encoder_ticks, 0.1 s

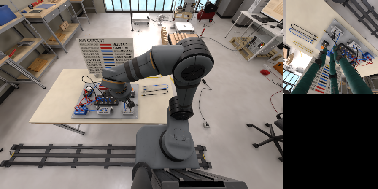R joints 10 -97 8 112 -41 71 -2, 329 269 315, 32 1 -95, -93 20 -31, 25. Torso joints 852. Base. Head 0 57. Camera 10 169 840, 54 0 -84, 0 -100 0
2167,948,2134,3317,1578,2859,2030,25,852,0,0,2048,2047,2699

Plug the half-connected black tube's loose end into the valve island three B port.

2218,988,2121,3316,1669,2790,2005,25,852,0,0,2048,2046,2699
